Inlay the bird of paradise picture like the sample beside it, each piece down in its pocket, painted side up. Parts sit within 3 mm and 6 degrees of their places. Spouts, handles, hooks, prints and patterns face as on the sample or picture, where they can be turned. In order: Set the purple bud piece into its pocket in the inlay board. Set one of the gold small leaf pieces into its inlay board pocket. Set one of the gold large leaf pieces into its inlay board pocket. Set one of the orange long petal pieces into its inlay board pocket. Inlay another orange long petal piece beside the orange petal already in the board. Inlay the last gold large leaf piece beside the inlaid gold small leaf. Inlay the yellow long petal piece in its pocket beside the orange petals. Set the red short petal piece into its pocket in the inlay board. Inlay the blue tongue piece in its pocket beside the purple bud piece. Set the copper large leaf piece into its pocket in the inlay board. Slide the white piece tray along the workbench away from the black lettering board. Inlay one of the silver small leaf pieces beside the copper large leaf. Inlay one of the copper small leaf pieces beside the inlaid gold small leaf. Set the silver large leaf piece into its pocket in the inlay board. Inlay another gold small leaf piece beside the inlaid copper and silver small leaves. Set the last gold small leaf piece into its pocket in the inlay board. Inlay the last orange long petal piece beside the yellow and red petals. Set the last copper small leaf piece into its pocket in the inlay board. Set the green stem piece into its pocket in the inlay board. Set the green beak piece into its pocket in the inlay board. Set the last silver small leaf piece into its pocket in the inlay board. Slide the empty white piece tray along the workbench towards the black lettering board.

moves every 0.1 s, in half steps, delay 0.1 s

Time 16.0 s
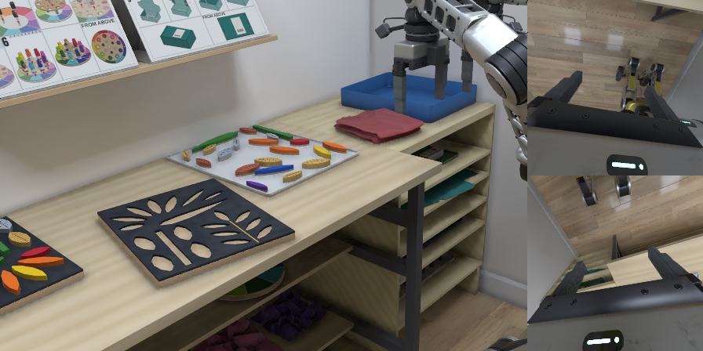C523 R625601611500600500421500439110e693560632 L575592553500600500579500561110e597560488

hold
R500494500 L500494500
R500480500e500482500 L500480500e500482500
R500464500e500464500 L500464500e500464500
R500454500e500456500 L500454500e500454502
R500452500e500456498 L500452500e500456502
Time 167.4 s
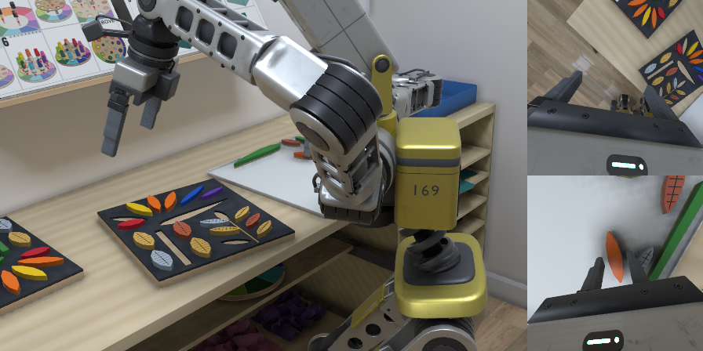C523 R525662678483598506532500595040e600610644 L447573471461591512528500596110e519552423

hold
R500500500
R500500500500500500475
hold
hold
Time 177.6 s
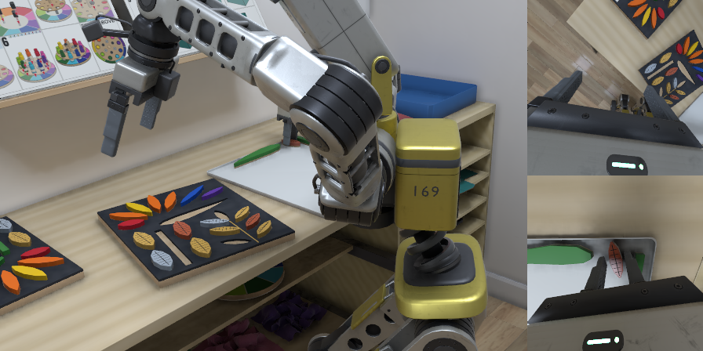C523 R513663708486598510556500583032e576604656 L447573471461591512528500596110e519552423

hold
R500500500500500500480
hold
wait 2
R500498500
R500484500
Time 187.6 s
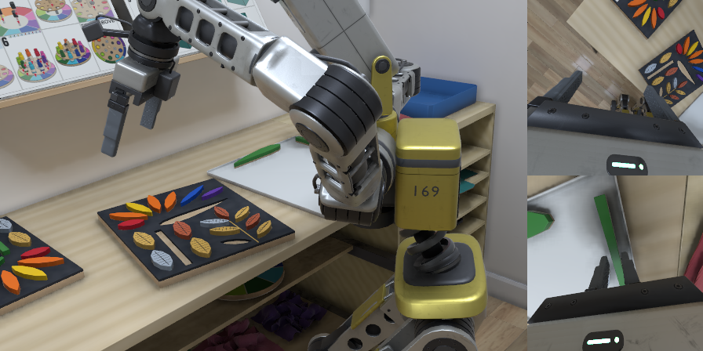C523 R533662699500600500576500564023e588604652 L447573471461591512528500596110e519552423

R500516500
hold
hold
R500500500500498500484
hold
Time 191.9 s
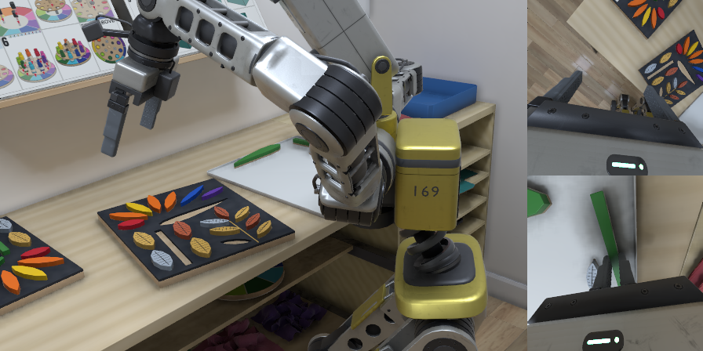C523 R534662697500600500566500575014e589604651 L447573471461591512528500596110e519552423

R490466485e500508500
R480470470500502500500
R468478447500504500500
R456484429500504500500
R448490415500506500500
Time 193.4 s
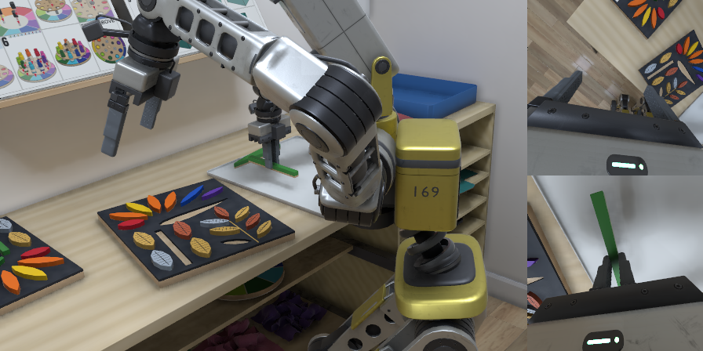C523 R495655635501600501575499566014e563603659 L447573471461591512528500596110e519552423

R443500406498508502500e403490499
R443500406498506500500e396486492
R441500406500506500500e394488486
R441500406500506500500e390490474
R443500406498506500500e393496466
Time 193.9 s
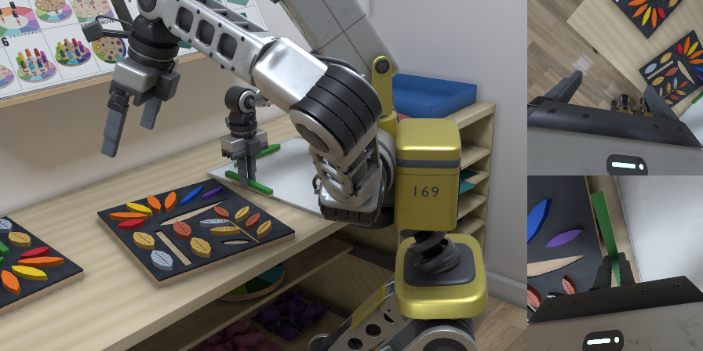C523 R479655609500600501579499561014e534600656 L447573471461591512528500596110e519552423

R443500406498506500500e399496459
R441500406500506502500
R441500406500506502500
R443500406500506500500
R443500406500506500500
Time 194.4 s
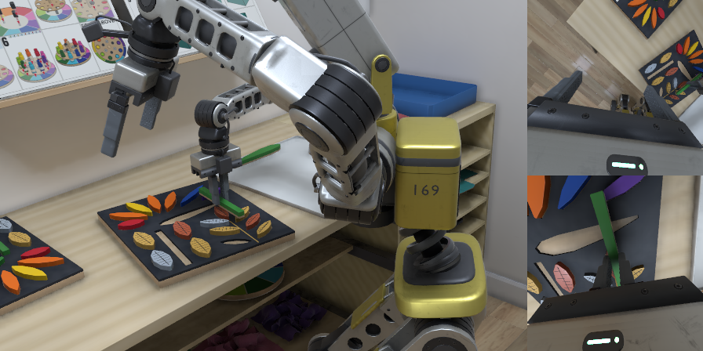C523 R464655583501600501583499556014e507599640 L447573471461591512528500596110e519552423

R441500406498506502500
R441500406498506502500
R443500408500506500500
R448502413500506500500
R453502423
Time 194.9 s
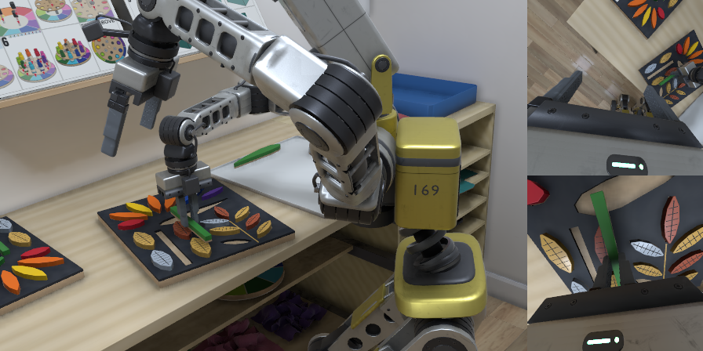C523 R448655558501600501586499551014e489600617 L447573471461591512528500596110e519552423

R463504442498504502500
R473504461
R486502480
hold
hold
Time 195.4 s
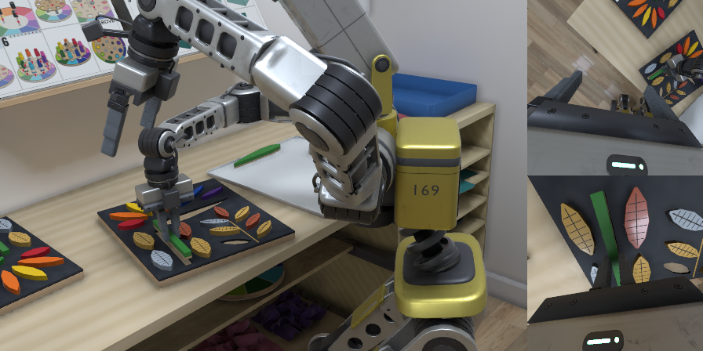C523 R442656548500600500587500550014e485600606 L447573471461591512528500596110e519552423

hold
R500508502
R502516500
R502518500
R500514500
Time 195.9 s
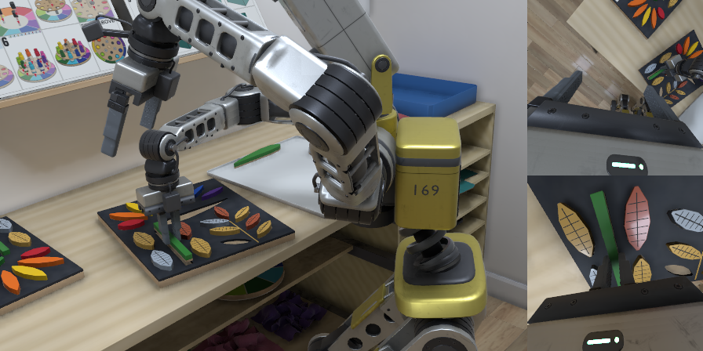C523 R443659548500600500587500550014e485602607 L447573471461591512528500596110e519552423

R500512500
R500512502
hold
hold
hold
R500504500502502500510
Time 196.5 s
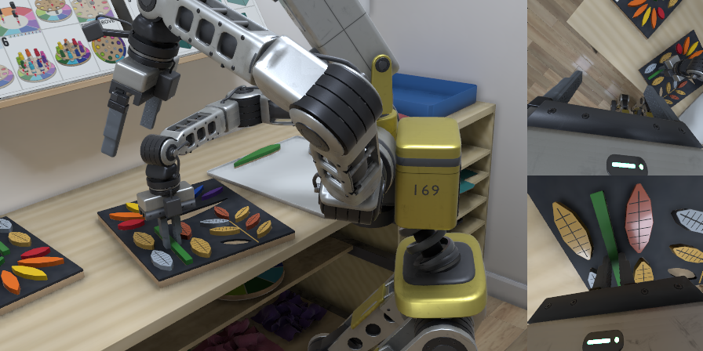C523 R443660548500600500587500549014e485603607 L447573471461591512528500596110e519552423

R500504500502502500507
R500504500500500500500
hold
R500492500
R500474502
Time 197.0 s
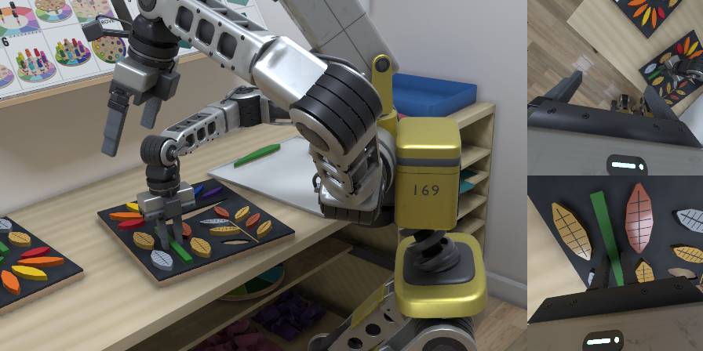C523 R443660548500600500587500549021e485603607 L447573471461591512528500596110e519552423

R503460510500502500500
R509462525500506500500
R515470547500512500527
R524478566500518500500e527480561
R528484581500524500500
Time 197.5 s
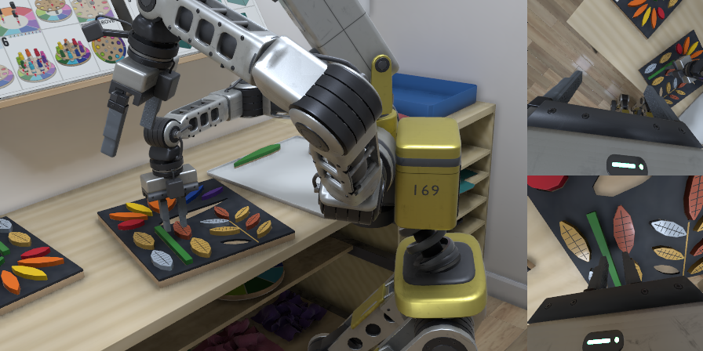C523 R447651560500600500592500539048e489597616 L447573471461591512528500596110e519552423

R533492593500526500500
R533498597500526500500
R533500597500526498500
R533500597500526498500
R535500597500526500500
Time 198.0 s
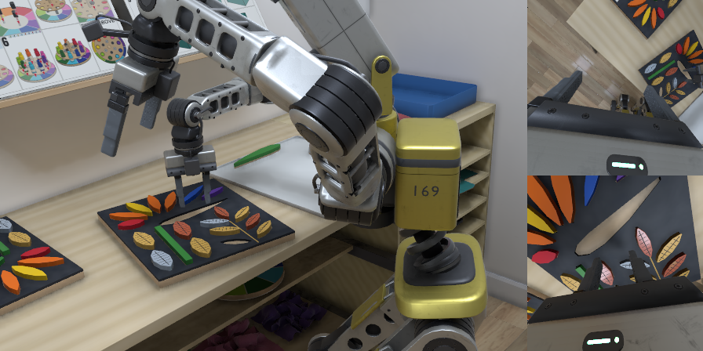C523 R456651586500600500599500515048e504597637 L447573471461591512528500596110e519552423

R535500597502526500500
R533500597502526498500
R533500597500526498500
R535500597500526500500
R533500597502526500500
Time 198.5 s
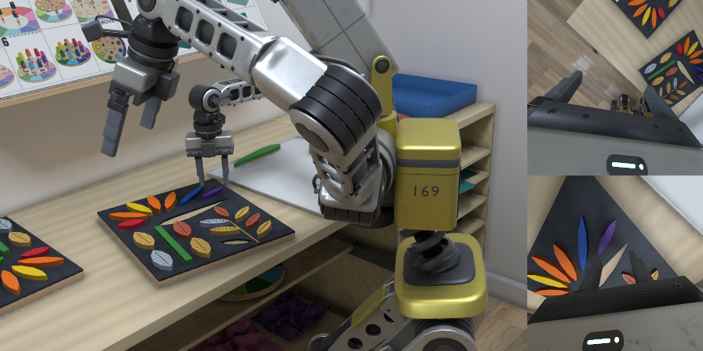C523 R464650610500600500600500493048e524599652 L447573471461591512528500596110e519552423

R533500597502526500500
R533500597500526500500
R533500597500526500500
R533500597500526498500
R533500597500526498500
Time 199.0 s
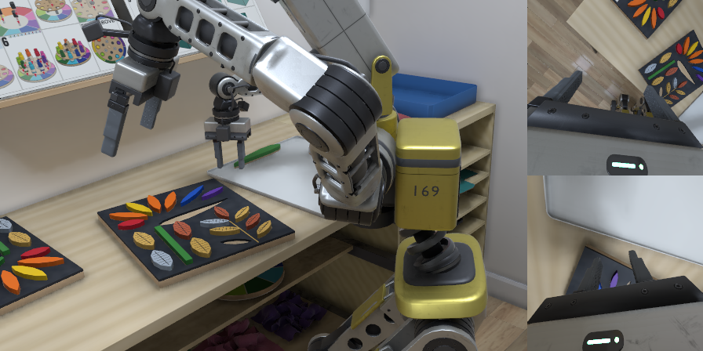C523 R474650640500600500594499466048e542601658 L447573471461591512528500596110e519552423

R533500597502526500500
R535500597502526500500
R535500597500526500500
R533500597500526500500
R533504597502526500500
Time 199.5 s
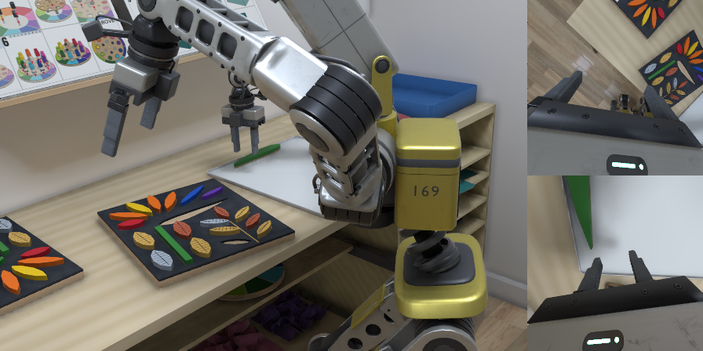C523 R483651666500600500583500444048e554602659 L447573471461591512528500596110e519552423

R533506597502528500500
R533512591500526500500
R530518583500522500500
R524524568502518500500
R516528551502514500500
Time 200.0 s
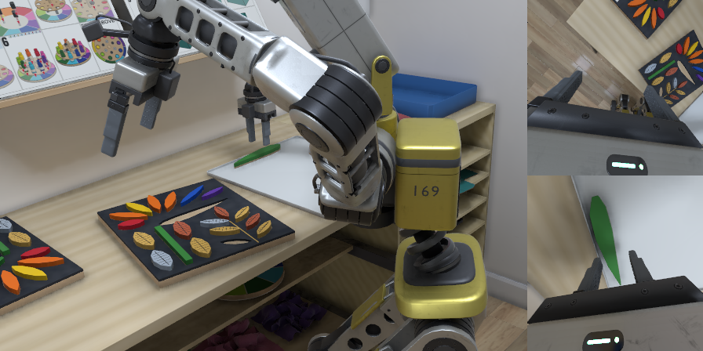C523 R491654687500600500570500429048e557603659 L447573471461591512528500596110e519552423

R509524529502508500500
R503512512
hold
hold
hold
R500512500
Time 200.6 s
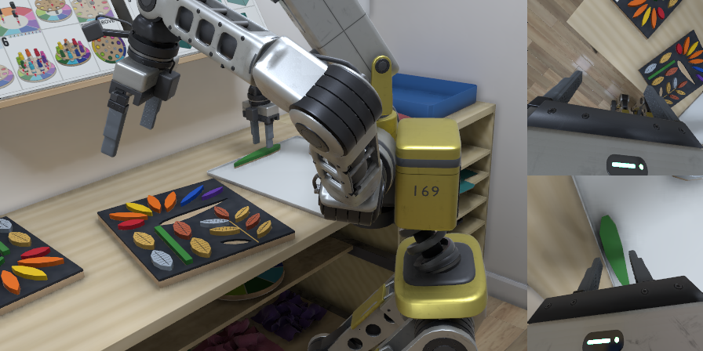C523 R492658691500600500567500426048e557603659 L447573471461591512528500596110e519552423

R500526500
R500528502
R498520500
hold
hold
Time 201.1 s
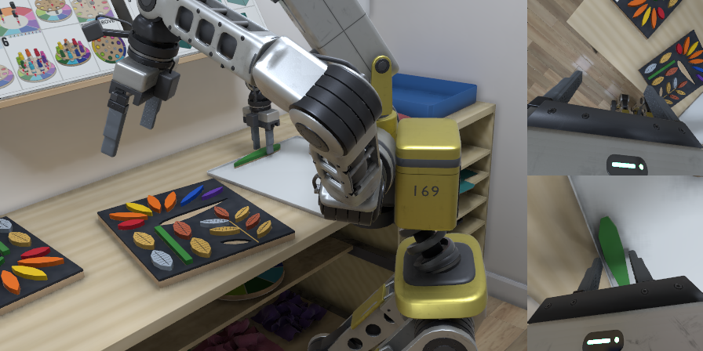C523 R492663691500600501567500426048e557604659 L447573471461591512528500596110e519552423

R500500500
R500500500498500500475
hold
hold
hold
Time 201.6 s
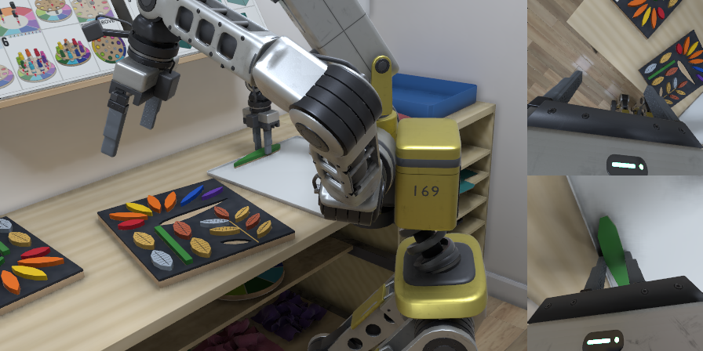C523 R492663691500600500568500426033e556604659 L447573471461591512528500596110e519552423

R500492500
R500476500
R498466496500498502500
R495468489500492500500
R492474479500482500500
R486480469500474500500
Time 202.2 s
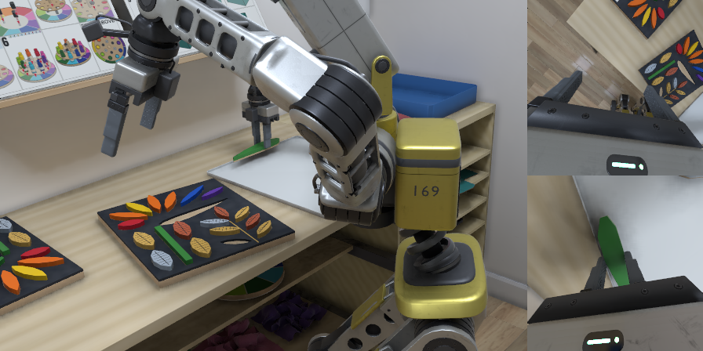C523 R491656689500600500571500429033e557603659 L447573471461591512528500596110e519552423

R483486462500468500500
R479494456500464500500
R479498456500464500500
R481500456500464500500
R481500454500464500500
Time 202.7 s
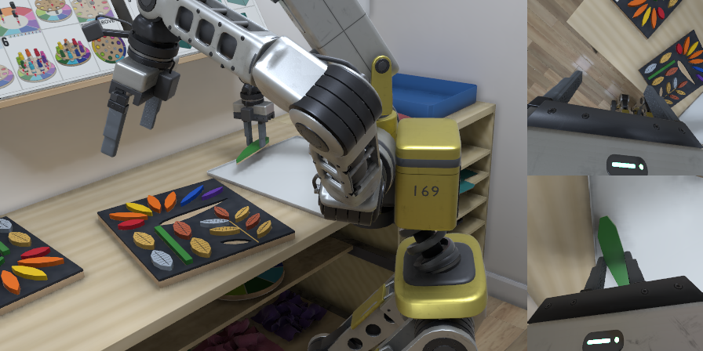C523 R486654677500600500591500458033e556603659 L447573471461591512528500596110e519552423

R481502454500464500500
R481500456500462500500
R481500456498462500500
R479500454498464500500
R479500454500464500500
